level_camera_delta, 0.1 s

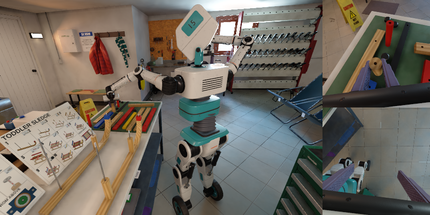R 392 236 1364, 0 100 0, 89 0 46, 128. L -489 529 1299, -22 77 60, 94 0 35, 31. Base. Camera 602, -2 40 92, 100 4 0

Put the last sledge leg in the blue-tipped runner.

L500488500500500500490 B500500500
